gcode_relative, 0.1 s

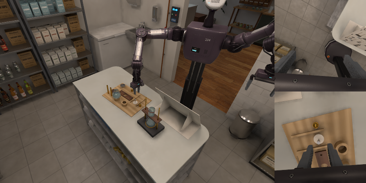R 453 -407 177, 0 0 -100, 93 -38 0, 32. L 482 393 535, 0 0 -100, 0 -100 0, 110. Base. Camera 1386 108 1087, -67 -37 -65, -48 88 0

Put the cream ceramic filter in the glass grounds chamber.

T1 G91 G1 X-6.8 Y-8.3 Z-20.3
T2 G91 G1 X0.1 Y-0.3 Z0.1
